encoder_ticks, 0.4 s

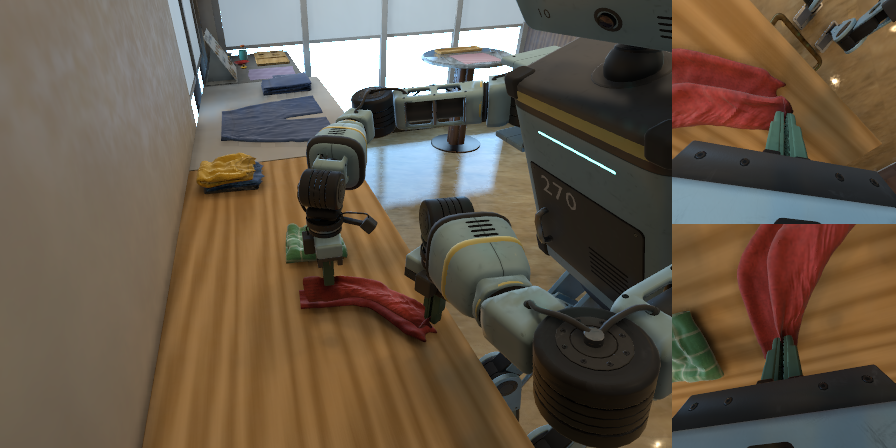R joints 107 30 -94 89 85 -83 65, 532 -142 883, 0 0 -100, 8 100 0, 3. L joints 102 17 -94 113 -103 87 -55, 369 10 881, 1 -1 -100, -47 88 -1, 3. Torso joints 436. Base. Camera 652 506 1445, -18 -82 -55, -97 24 -4
3263,2387,975,3065,3011,1108,2787,3,3213,2238,981,3335,880,3043,1424,3,436,0,0,2048

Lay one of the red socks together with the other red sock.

3233,2423,968,3070,2989,1134,2782,3,3187,2195,957,3283,851,3022,1403,4,436,0,0,2048
